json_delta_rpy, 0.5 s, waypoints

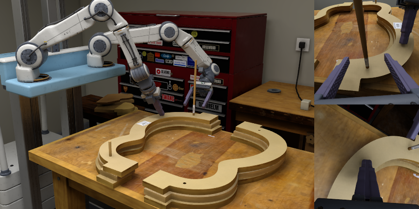R 608 233 933, 7 52 -85, 92 31 26, 0. L 714 345 966, 15 -86 -48, -98 -18 0, 80. Camera 1533 -992 1449, -59 75 -30, 79 61 0

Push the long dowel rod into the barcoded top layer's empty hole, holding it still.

{"right": {"position": {"x": -2.4, "y": -16.2, "z": 58.5}, "rotation": {"roll": 0.2, "pitch": 0.4, "yaw": 0.0}, "grip": 0.77}, "left": {"position": {"x": -8.0, "y": 51.3, "z": 28.2}, "rotation": {"roll": 0.3, "pitch": 0.2, "yaw": 0.0}}}
